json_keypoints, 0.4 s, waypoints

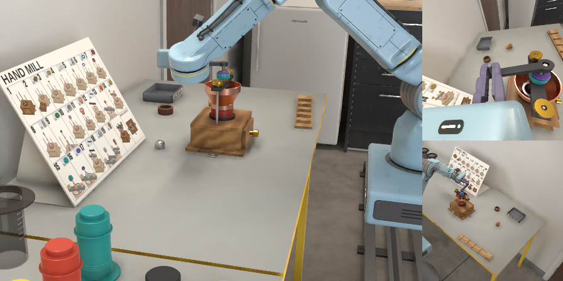R 639 27 990, 27 -95 -16, -96 -27 0, 6. Base. Camera 230 1432 1312, 23 -91 -35, -97 -25 2
{"arm": {"points": [607.2, 141.3, 1009.0, 651.8, 30.8, 989.6, 626.4, 23.7, 989.6]}, "base": [0.0, 0.0, 0.000]}

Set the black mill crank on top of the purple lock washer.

{"arm": {"points": [607.1, 141.3, 998.7, 648.6, 30.0, 979.4, 629.3, 24.6, 979.3]}, "base": [0.0, 0.1, 0.000]}
